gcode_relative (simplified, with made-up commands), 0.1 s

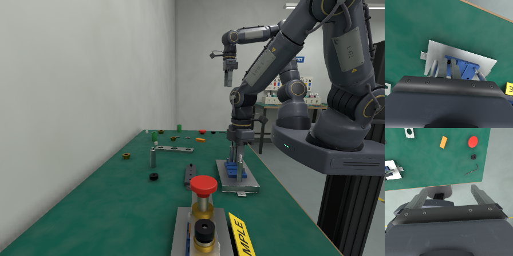R 391 -214 313, 0 0 -100, 0 -100 0, 110. L 395 168 50, 0 0 -100, -22 98 0, 9. Base. Camera 540 787 314, 3 -97 -23, -100 -4 1

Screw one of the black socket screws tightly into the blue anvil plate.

T2 G91 G1 X0.0 Y0.0 Z0.0 A0.0 B0.0 C0.0 S23.6
